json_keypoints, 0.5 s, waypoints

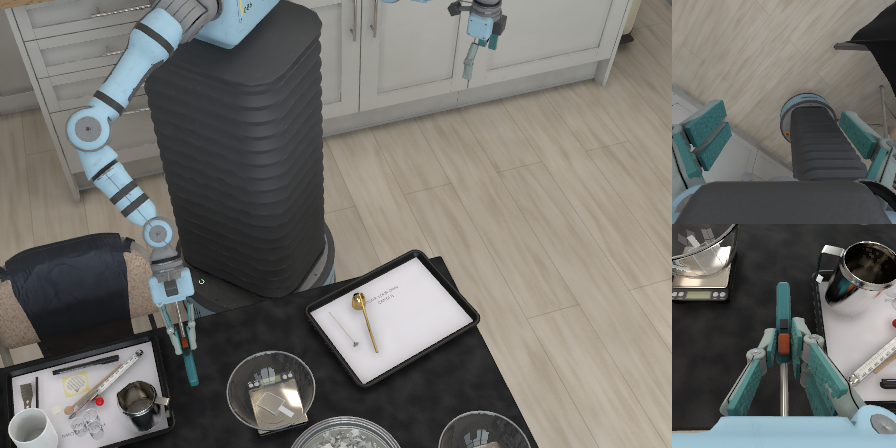R 275 -645 72, 49 -50 -72, -72 -70 0, 17. L 553 212 287, 0 0 -100, 0 -100 0, 120. Camera 964 -1294 1490, -30 58 -76, 89 46 0
{"right": {"points": [216.9, -584.5, 157.8, 288.7, -631.6, 71.9, 261.9, -657.5, 71.8]}, "left": {"points": [552.7, 211.4, 406.7, 552.5, 141.6, 286.7, 552.6, 281.6, 286.8]}}

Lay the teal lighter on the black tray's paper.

{"right": {"points": [253.5, -576.1, 213.7, 321.1, -627.5, 127.5, 298.3, -648.4, 127.7]}, "left": {"points": [552.7, 211.7, 406.7, 552.6, 141.8, 286.7, 552.7, 281.8, 286.8]}}
